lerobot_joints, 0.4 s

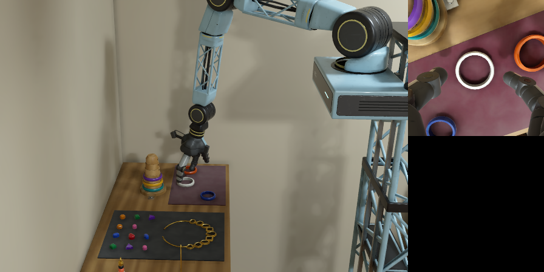R joints 38 78 2 95 -12 -7 88, 602 -388 54, 23 -11 -97, -40 -92 1, 83, tips 0 -55 176, 30 122 159, 0 52 178, -30 125 157. Torso joints 895. Camera 472 1618 1059, 3 -92 -39, -100 -3 0
{"j1.pos": 38.1, "j2.pos": 78.0, "j3.pos": 1.6, "j4.pos": 94.9, "j5.pos": -12.2, "j6.pos": -7.4, "j7.pos": 88.0, "grip.pos": 55, "thumb_x.pos": 0.0, "thumb_y.pos": -54.8, "thumb_z.pos": 176.1, "index_x.pos": 30.3, "index_y.pos": 122.2, "index_z.pos": 159.2, "middle_x.pos": 0.0, "middle_y.pos": 51.7, "middle_z.pos": 178.1, "ring_x.pos": -30.3, "ring_y.pos": 124.5, "ring_z.pos": 157.1, "t1.pos": 895.4}

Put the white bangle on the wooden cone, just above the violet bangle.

{"j1.pos": 37.5, "j2.pos": 81.2, "j3.pos": 2.7, "j4.pos": 83.9, "j5.pos": -11.5, "j6.pos": 13.7, "j7.pos": 87.8, "grip.pos": 55, "thumb_x.pos": 0.0, "thumb_y.pos": -54.7, "thumb_z.pos": 176.1, "index_x.pos": 30.3, "index_y.pos": 125.7, "index_z.pos": 155.8, "middle_x.pos": 0.0, "middle_y.pos": 52.8, "middle_z.pos": 178.1, "ring_x.pos": -30.3, "ring_y.pos": 124.5, "ring_z.pos": 157.7, "t1.pos": 895.4}
